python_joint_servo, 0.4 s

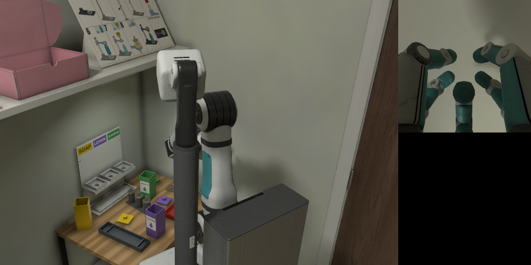R joints 11 1 134 -89 64 23, 441 -303 1100, 11 -94 -32, 92 22 -32, 33, tips 0 -30 147, 30 -10 147, 13 18 147, 12 -17 93, -21 -7 147. Torso joints 624. Camera -601 530 1802, 74 -51 -43, -56 -83 2
arm.servo_j([0.191, 0.024, 2.342, -1.551, 1.124, 0.400])
arm.gripper.move(0.033)
arm.move_thumb(0.000, -0.030, 0.147)
arm.move_index(0.030, -0.010, 0.147)
arm.move_middle(0.013, 0.018, 0.147)
arm.move_ring(0.012, -0.017, 0.093)
arm.move_little(-0.021, -0.007, 0.147)
torso.move(0.624)

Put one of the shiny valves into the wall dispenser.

arm.servo_j([0.192, 0.007, 2.339, -1.542, 1.124, 0.378])
arm.gripper.move(0.034)
arm.move_little(-0.022, -0.007, 0.147)
torso.move(0.579)
